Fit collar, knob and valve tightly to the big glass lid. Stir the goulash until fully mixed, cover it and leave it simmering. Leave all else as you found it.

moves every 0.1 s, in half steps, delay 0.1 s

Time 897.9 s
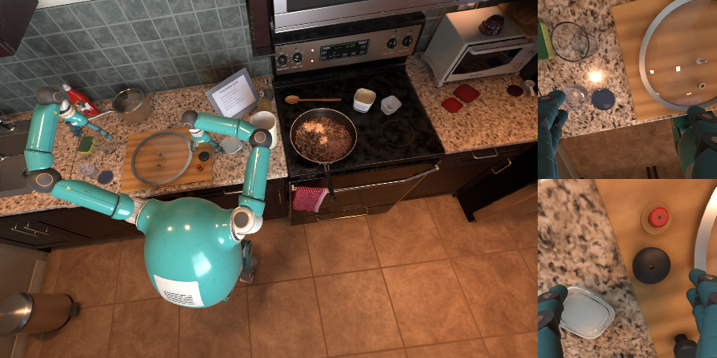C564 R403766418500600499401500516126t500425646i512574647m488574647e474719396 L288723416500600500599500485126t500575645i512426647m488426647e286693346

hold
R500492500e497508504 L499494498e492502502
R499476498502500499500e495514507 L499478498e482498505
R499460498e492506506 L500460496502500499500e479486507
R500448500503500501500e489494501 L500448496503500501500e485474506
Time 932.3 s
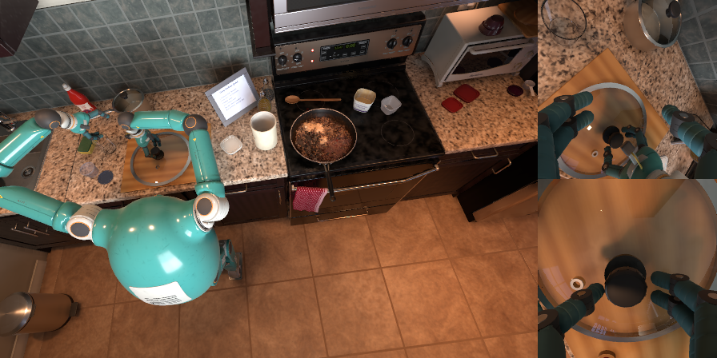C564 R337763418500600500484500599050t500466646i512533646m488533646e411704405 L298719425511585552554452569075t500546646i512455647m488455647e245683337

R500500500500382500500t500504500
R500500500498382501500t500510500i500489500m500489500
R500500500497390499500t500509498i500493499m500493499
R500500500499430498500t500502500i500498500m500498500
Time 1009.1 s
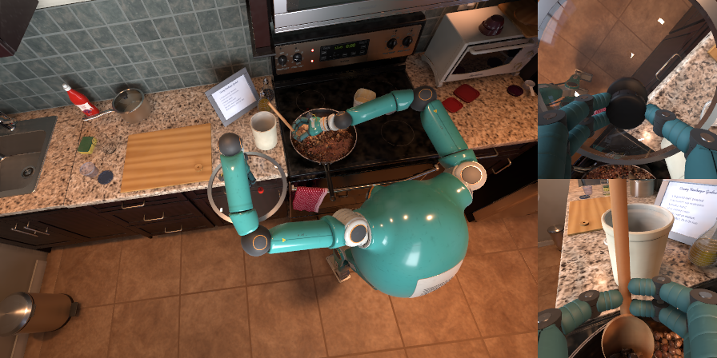C564 R506749428412545516518500598005t500487629i512509631m488509630e630703424 L457722356500600499431500573033t500526645i512476646m488476646e474697291

R501498502
hold
hold
hold
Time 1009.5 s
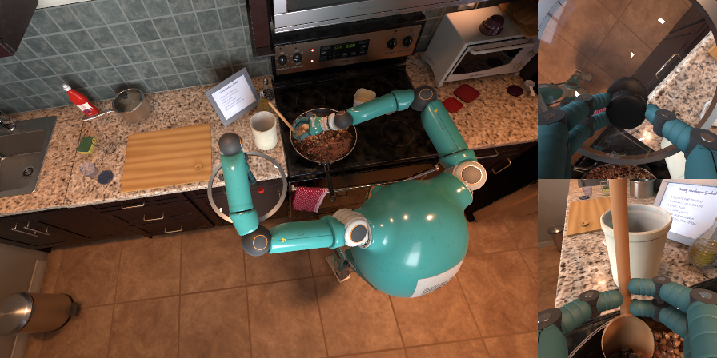C564 R506749428412545516518500598005t500487629i512509631m488509630e630703424 L457722356500600500431500573033t500526645i512476646m488476646e474697291

R469504527498504501500
R445514551498506501500
R474532550500508500500
R527546540500508500500
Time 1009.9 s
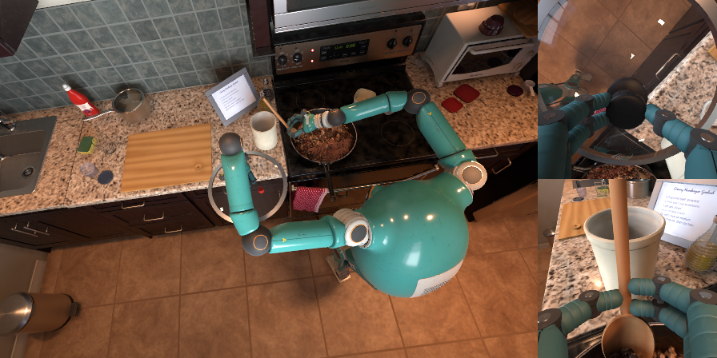C564 R499752435413545518520500598005t500487629i512509631m488509630e624704421 L457722356500600500431500573033t500526645i512476646m488476646e474697291

R581534535500508500500
R612512530501508502500e606522540
R623500524501508502500
R620494519500508500500
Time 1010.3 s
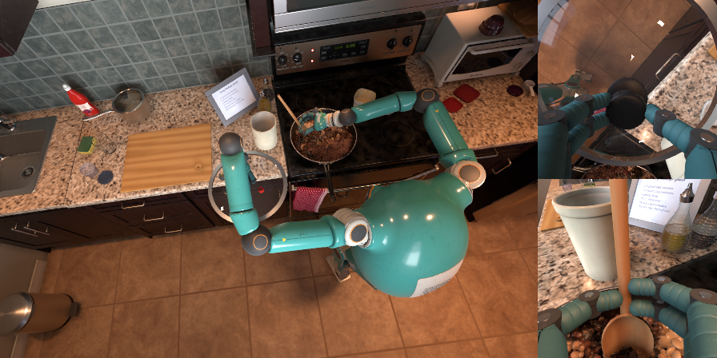C564 R517758442414545524527500596005t500487629i512509631m488509630e637711428 L458722356500600500431500573033t500526645i512476646m488476646e474698291

R607466503499508498500
R596440482499506498500e591448489
R601432459500506500500e597440479
R609446446500508500500
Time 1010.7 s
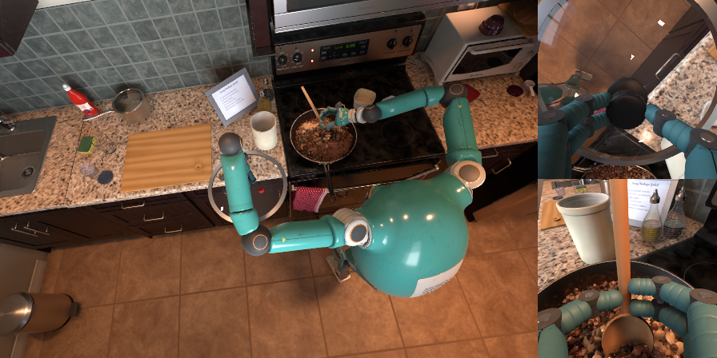C564 R540748442415545529532500595005t500487629i512509631m488509630e661707429 L457722356500600500431500573033t500526645i512476646m488476646e474698291

R602488445499508498500
R581524452499506498500
R530550467500506500500
R475554482500508500500
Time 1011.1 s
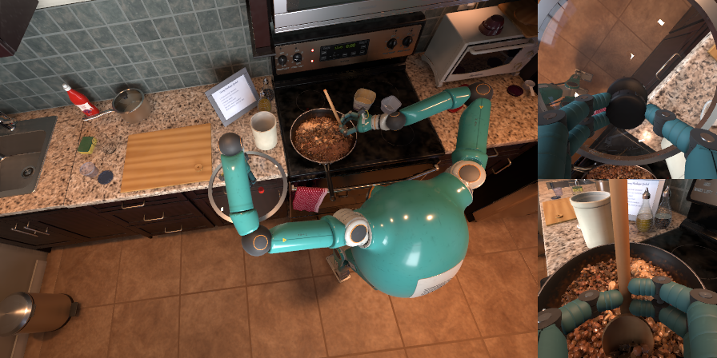C564 R560748431417545534538500593005t500487629i512509631m488509630e680704425 L458722356500600500431500573033t500526645i512476646m488476646e474698291

R423540499500508500500e406532528
R390518514500508500500e380514521
R375506519500508500500e370512511
R374502522500508500500e374512500
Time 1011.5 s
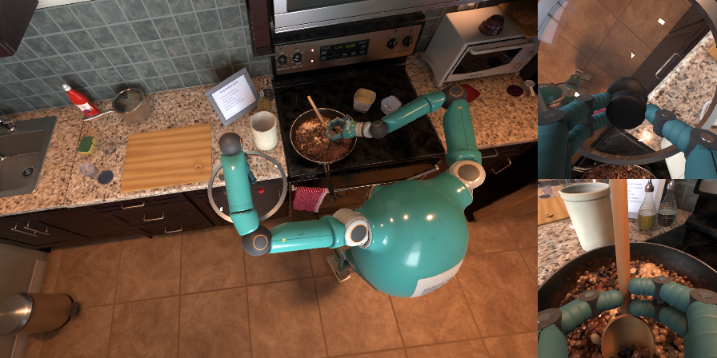C564 R539755432420546539544500590005t500487629i512509631m488509630e656712431 L457722356500600499431500573033t500526645i512476646m488476646e474697291

R375496524501508502500e379506488
R380494533501508502500
R398476559500506500500
R423460587500506500500
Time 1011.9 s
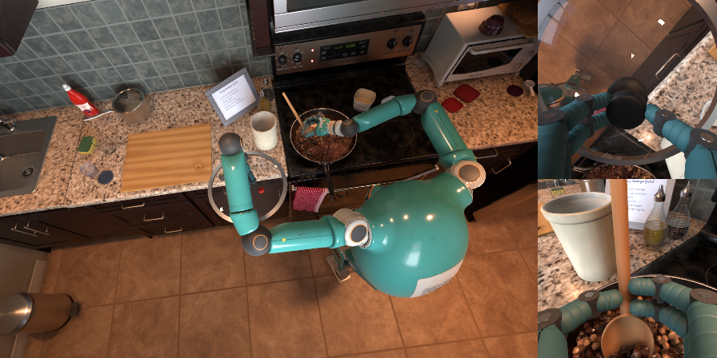C564 R515755438422546543548500588005t500487629i512509631m488509630e636713428 L457722356500600500431500573033t500526645i512476646m488476646e474697291

R450472600501508502500
R475500592501508502500e467508488
R511530557501508502500e500520504
R547544516501508502500
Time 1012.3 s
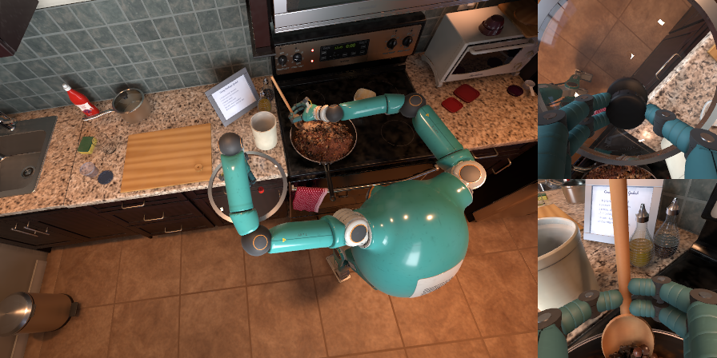C564 R506752457425546547553500585005t500487629i512509631m488509630e624712423 L457722356500600500431500573033t500526645i512476646m488476646e474697291

R585536481500508500500
R606510457501508502500
R614500446500508500500
R610494443500508500500
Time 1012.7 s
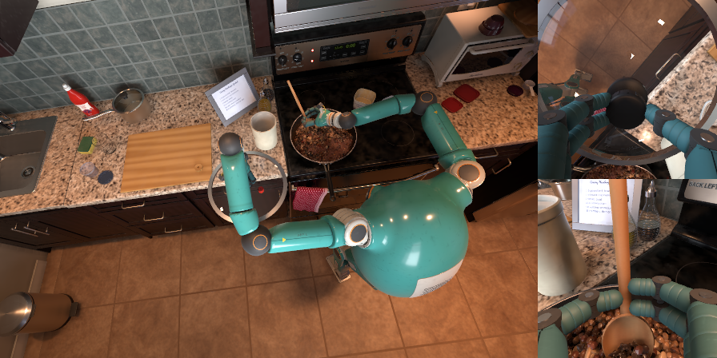C564 R524758452427545552558500581005t500487629i512509631m488509630e638716429 L457722356500600500431500573033t500526645i512476646m488476646e474698291

R588468439500508500500e564468503
R567444429499508498500e537448494
R556432408499508498500e517440489
R554446391499508498500e501448488
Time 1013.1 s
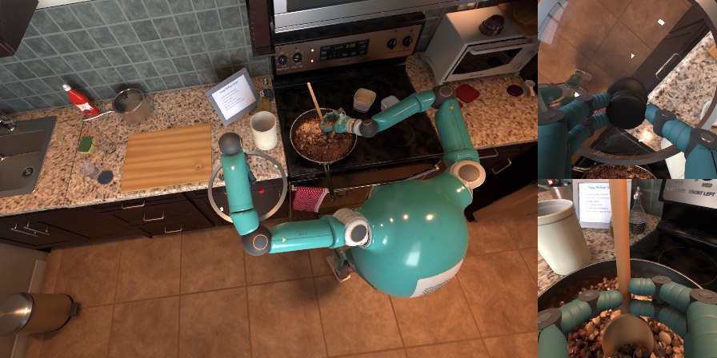C564 R542749438430545556563501578005t500487629i512509631m488509630e652710430 L457722356500600500431500573033t500526645i512476646m488476646e474698291

R548482397502508499500e478472491
R535524415502508499500e458502497
R501552454499508498500e445528502
R468554499499508498500e441536499
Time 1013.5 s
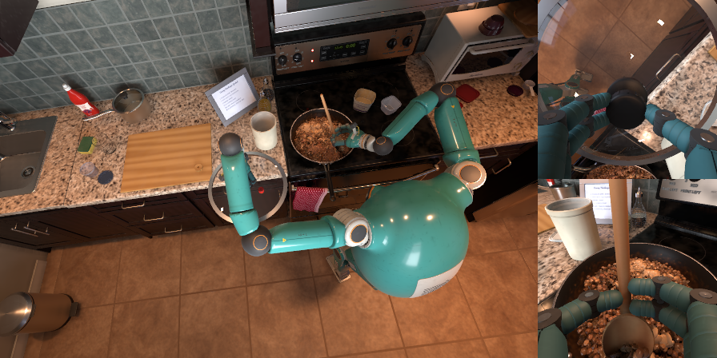C564 R550749417434545561568500573005t500487629i512509631m488509630e646706428 L458722356500600500431500573033t500526645i512476646m488476646e474697291

R440542545499508498500e455532501
R421518579500506500500e464520496
R415504593500506500500e462514492
R414502594500506500500e457512491
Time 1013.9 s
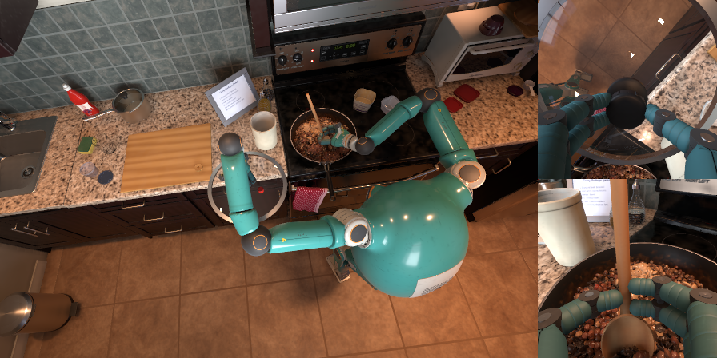C564 R537755429438545564572500570005t500487629i512509631m488509630e638711428 L457722356500600500431500573033t500526645i512476646m488476646e474698291

R415500598501506502500e451514487
R423492603501508502500e452512484
R454472611501508502500e475500490
R492458616501506502500e502490499
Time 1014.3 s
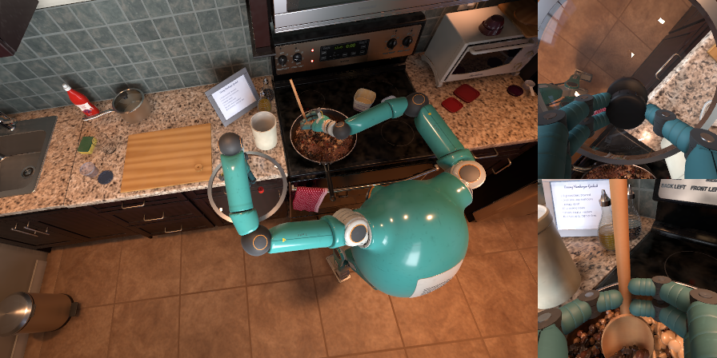C564 R520753454442545568576500565005t500487629i512509631m488509630e627713425 L457722356500600500431500573033t500526645i512476646m488476646e474698291

R521472611500506500500
R535498590501506502500
R543534539500508500500
R545546486500508500500
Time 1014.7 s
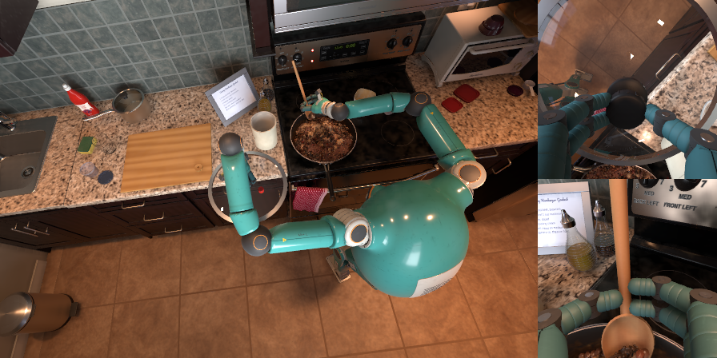C564 R525752473446545571579500561005t500487629i512509631m488509630e630713426 L457722356500600499431500573033t500526645i512476646m488476646e474697291

R549534434501508502500
R555514402501508502500
R556500390500508500500e520484503
R552492392499508498500e504478498
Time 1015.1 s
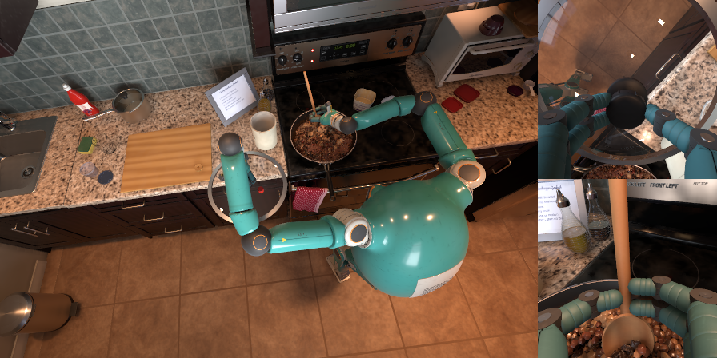C564 R536758457449545574583501556005t500487629i512509631m488509630e637716429 L457722356500600500431500573033t500526645i512476646m488476646e474697291

R531466399499508498500e481468489
R507440404500508500500
R488432394500508500500
R479442389499508498500
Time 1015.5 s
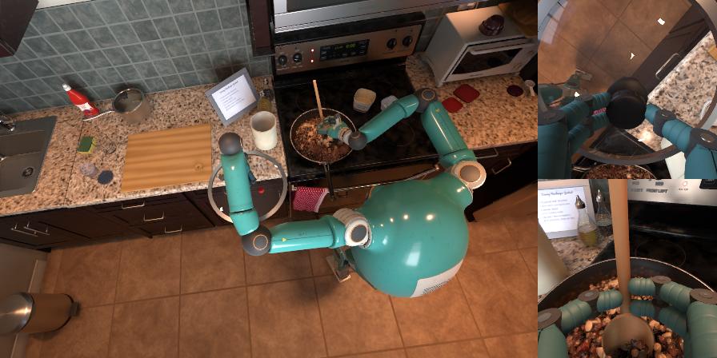C564 R541749435454545576586501552005t500487629i512509631m488509630e635709427 L457722356500600500431500573033t500526645i512476646m488476646e474697291

R484464430
R494488476
hold
Rt500517489m500485490
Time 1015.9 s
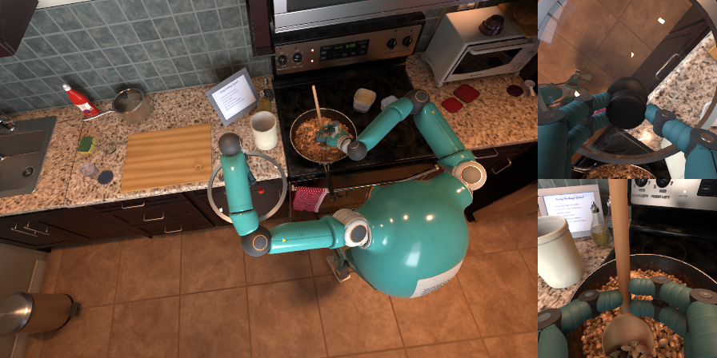C564 R538743422456545577587500549005t500487629i512509631m488509630e624704421 L457722356500600500431500573033t500526645i512476646m488476646e474697291

hold
hold
hold
hold
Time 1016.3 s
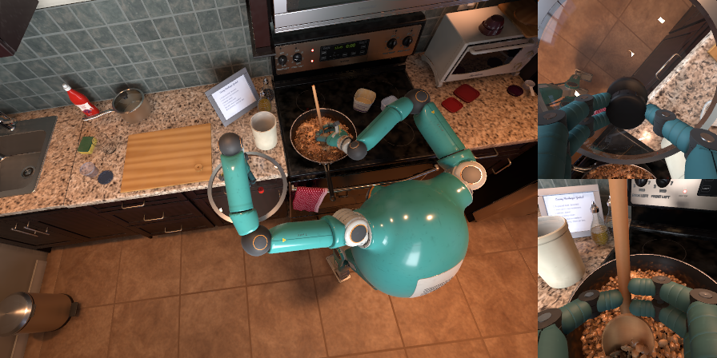C564 R538743422456545577587500549005t500487629i512509631m488509630e624704421 L457722356500600500431500573033t500526645i512476646m488476646e474697291

hold
hold
hold
R487520462500504500500e459490476
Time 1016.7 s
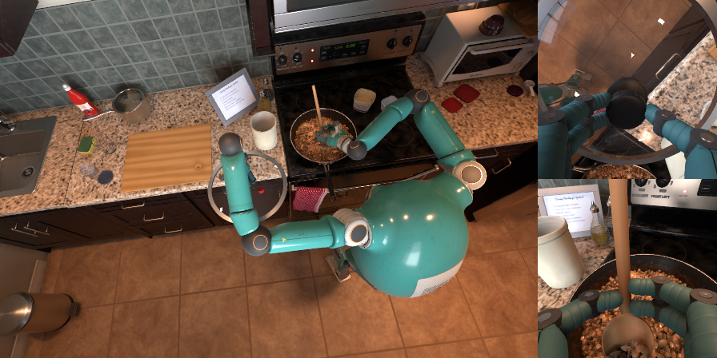C564 R538743422456546577587500549005t500487629i512509631m488509630e624704421 L457722356500600500431500573033t500526645i512476646m488476646e474697291

R476540431500508500500e424472449
R471552461502508499500e437482456
R475552517502508499500e472510485
R484540574498508501500e506524512
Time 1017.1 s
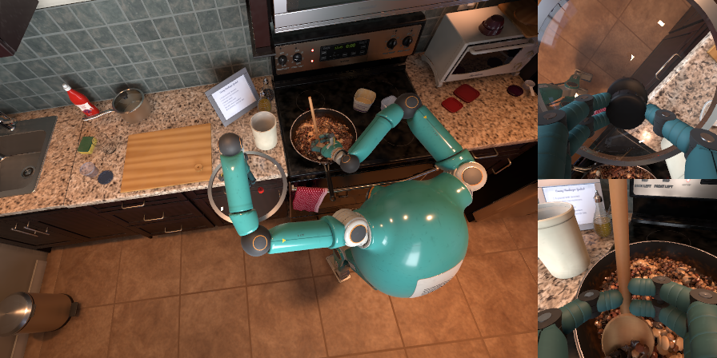C564 R533751415460545580589500545005t500487629i512509631m488509630e613701414 L457722355500600500431500573033t500526645i512476646m488476646e474698291

R490518611498508501500e529518526
R492506628500506500500e536512526
R492500628500506500500
R494496629500508500500
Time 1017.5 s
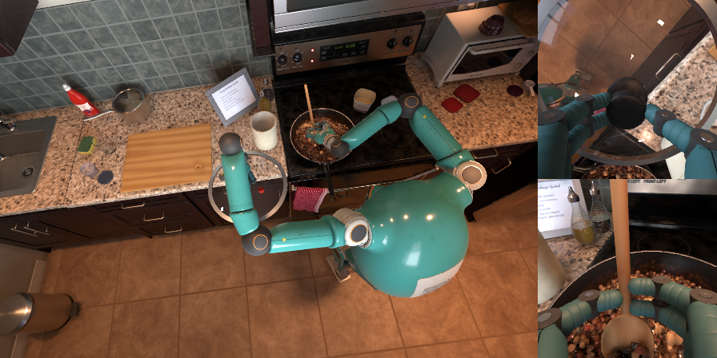C564 R531756439465546582592500539005t500487629i512509631m488509630e617705418 L457722356500600500431500573033t500526645i512476646m488476646e474698291

R502494627500508500500
R535474615501506502500
R567462596501506502500
R585474573501506502500
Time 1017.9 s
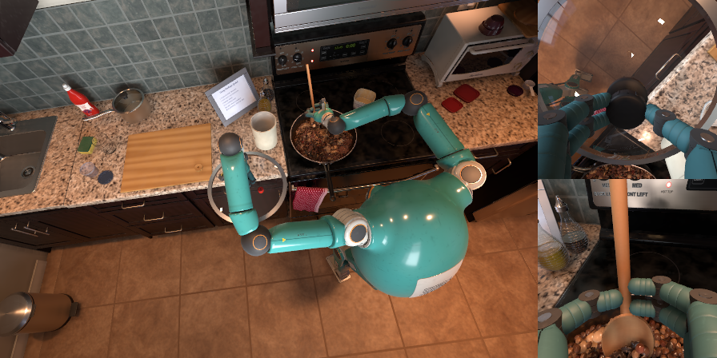C564 R535752466470546584594500534005t500487629i512509631m488509630e623707422 L457722356500600500431500573033t500526645i512476646m488476646e474697291

R583502547500508500500
R556532505500508500500e533506512
R525548460500508500500e496510502
R496536419502508499500
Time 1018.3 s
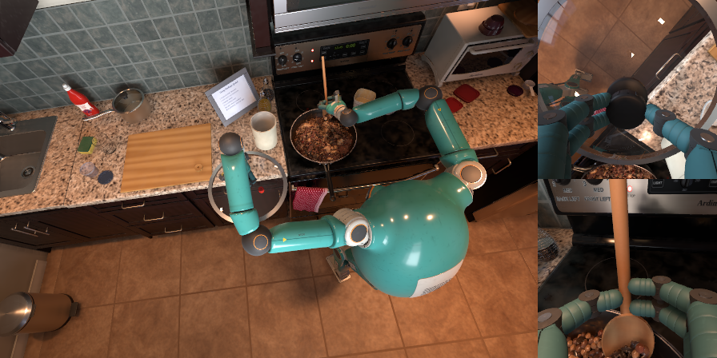C564 R550756470475546585596500528005t500487629i512509631m488509630e636707427 L458722356500600499431501573033t500526645i512476646m488476646e474698291

R481512393502508499500
R476500380500508500500
R473492381500508500500
R462466400500508500500
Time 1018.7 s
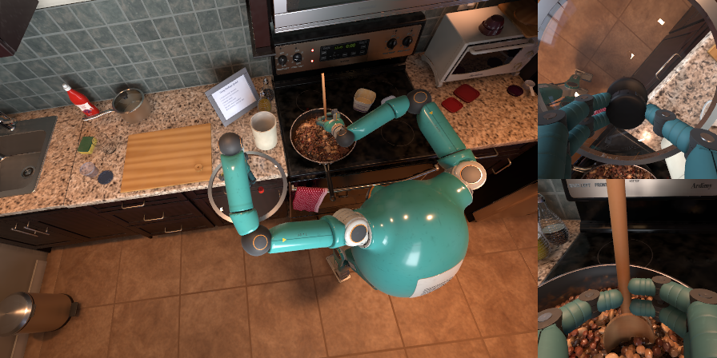C564 R545757446480545587597500522005t500487630i512509631m488509631e623707422 L457722356500600500431500573033t500526645i512476646m488476646e474697291

R448440421500508500500
R426432426500508500500
R409444423499508498500e406466414
R411484431500508500500e405484407
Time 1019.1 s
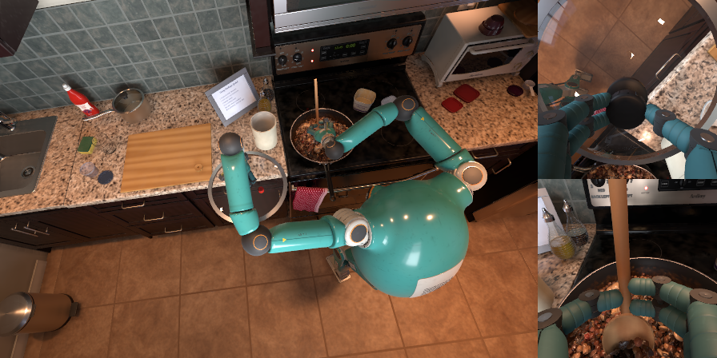C564 R532746431485545588598500517005t500487630i512509631m488509631e611703413 L458722356500600499431500573033t500526645i512476646m488476646e474697291

R424524449501508502500
R459550490498508501500
R494550532500506500500
R533538573500506500500
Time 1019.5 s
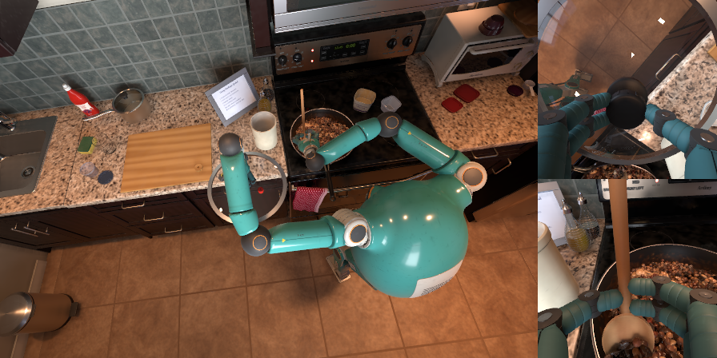C564 R519751423491545589599500511005t500487630i512509631m488509631e594705397 L457722355500600500431500573033t500526645i512476646m488476646e474698291

R561518597501506502500
R574506608501508502500
R574502608500508500500
R576498607500508500500
